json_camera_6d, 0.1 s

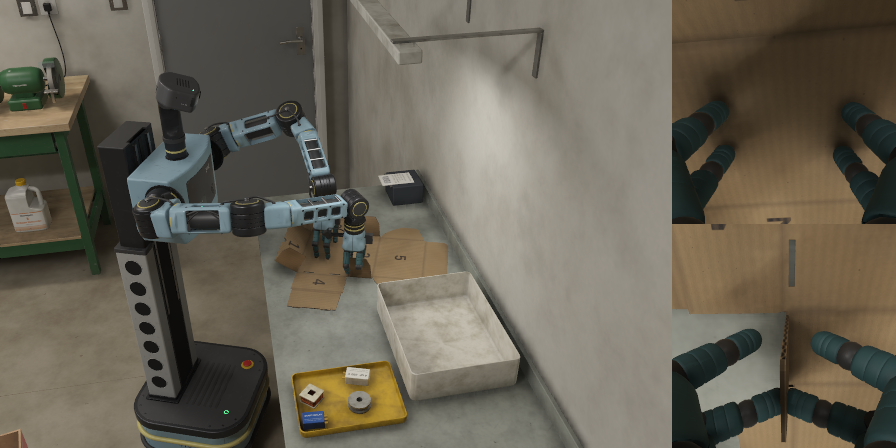R 57 130 2009, 3 85 53, 16 -53 83, 31, tips 19 -22 125, 19 25 120, -19 7 108, -19 -6 108. L -32 72 2148, 2 85 53, 25 -52 82, 77, tips 18 47 131, 19 -46 131, -19 -46 131, -19 46 131. Base. Camera 1222, -2 -85 -53
{"right": {"position": [0.057, 0.130, 2.009], "rotation": [-0.986, -0.065, 0.154, 0.165, -0.530, 0.832], "gripper": 0.031, "thumb": [0.019, -0.022, 0.125], "index": [0.019, 0.025, 0.120], "middle": [-0.019, 0.007, 0.108], "ring": [-0.019, -0.006, 0.108]}, "left": {"position": [-0.032, 0.072, 2.148], "rotation": [-0.968, -0.112, 0.224, 0.249, -0.520, 0.817], "gripper": 0.077, "thumb": [0.018, 0.047, 0.131], "index": [0.019, -0.046, 0.131], "middle": [-0.019, -0.046, 0.131], "ring": [-0.019, 0.046, 0.131]}, "base": [0.000, 0.000, 0.000]}

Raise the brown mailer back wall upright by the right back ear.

{"right": {"position": [0.048, 0.123, 2.006], "rotation": [-0.986, -0.065, 0.154, 0.165, -0.530, 0.832], "gripper": 0.031, "thumb": [0.019, -0.022, 0.125], "index": [0.019, 0.025, 0.120], "middle": [-0.019, -0.012, 0.089], "ring": [-0.019, 0.013, 0.089]}, "left": {"position": [-0.032, 0.080, 2.155], "rotation": [-0.969, -0.117, 0.219, 0.248, -0.521, 0.817], "gripper": 0.078, "thumb": [0.018, 0.048, 0.131], "index": [0.019, -0.047, 0.131], "middle": [-0.019, -0.047, 0.131], "ring": [-0.019, 0.047, 0.131]}, "base": [0.000, 0.000, 0.000]}
